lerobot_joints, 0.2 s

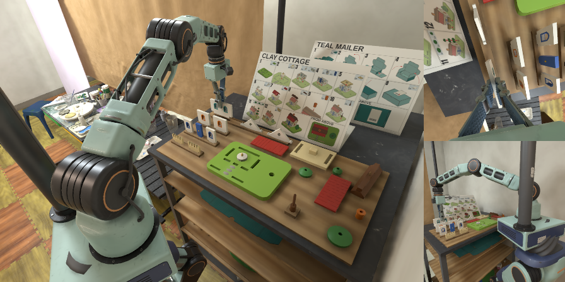R joints -40 60 9 49 -8 71 115, 516 464 98, 0 1 -100, -93 -37 -1, 8. Torso joints 310. Base. Camera 113 -364 598, 30 74 -61, 89 -45 -11
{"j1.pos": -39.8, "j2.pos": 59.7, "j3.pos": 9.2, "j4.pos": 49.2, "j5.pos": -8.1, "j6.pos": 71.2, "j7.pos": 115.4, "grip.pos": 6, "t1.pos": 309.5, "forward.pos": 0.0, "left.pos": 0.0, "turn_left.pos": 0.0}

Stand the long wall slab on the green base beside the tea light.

{"j1.pos": -38.2, "j2.pos": 53.7, "j3.pos": 9.2, "j4.pos": 54.4, "j5.pos": -7.6, "j6.pos": 72.0, "j7.pos": 114.4, "grip.pos": 0, "t1.pos": 309.6, "forward.pos": -0.2, "left.pos": 0.0, "turn_left.pos": 0.0}
